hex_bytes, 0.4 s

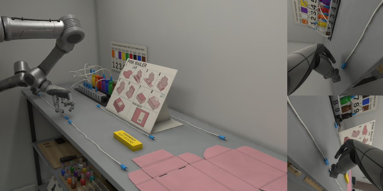R -387 471 1358, 36 77 -53, 83 0 56, 11, tips 17 31 122, 18 70 124, 7 47 80, -11 43 71. L -675 472 1786, -36 76 53, -83 0 -56, 10, tips 17 -32 122, 18 -70 123, 7 -47 80, -11 -43 72. Base. Camera 1361, 0 28 96, 100 1 0

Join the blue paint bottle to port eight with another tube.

81580481580A7A77F7E6780080080080080080080080080080080080080A7FD8198087A67F9E68800800800800800800800800800800800800800800800
